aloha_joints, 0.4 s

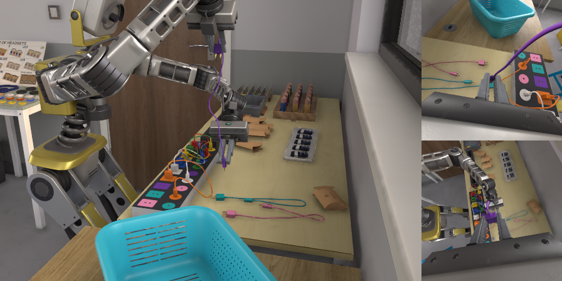R joints 105 38 -58 70 -62 106 -38, 474 -163 1191, 3 61 -79, 100 -4 0, 22. L joints 74 20 -85 82 -74 43 -45, 482 -106 866, 2 -79 -61, -100 3 -7, 11. Torso joints 332. Base. Camera 699 -1176 1320, -22 91 -34, 97 23 0
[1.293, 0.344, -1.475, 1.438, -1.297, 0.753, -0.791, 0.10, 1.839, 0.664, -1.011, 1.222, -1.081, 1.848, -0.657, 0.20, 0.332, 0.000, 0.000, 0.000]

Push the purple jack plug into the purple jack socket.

[1.396, 0.581, -1.557, 1.871, -1.407, 0.735, -0.465, 0.00, 1.816, 0.797, -1.045, 1.749, -1.021, 1.767, -0.342, 0.00, 0.334, 0.000, 0.000, 0.000]
